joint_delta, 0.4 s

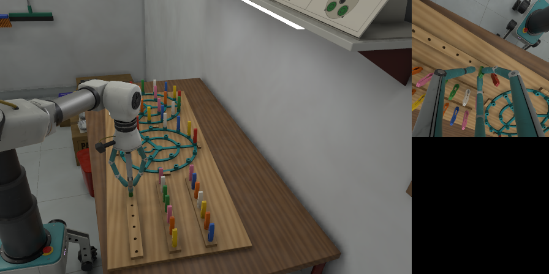R joints 64 67 -86 125 70 -80 -31, 446 -304 76, 0 0 -100, 0 100 0, 16, tips 0 -21 200, 11 4 199, -10 4 199. Torso joints 491. Base. Camera 436 -1111 769, 24 81 -54, 97 -24 7

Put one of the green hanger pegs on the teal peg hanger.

R549509540532566438512485t500500500i493499498m507499498 B500500500
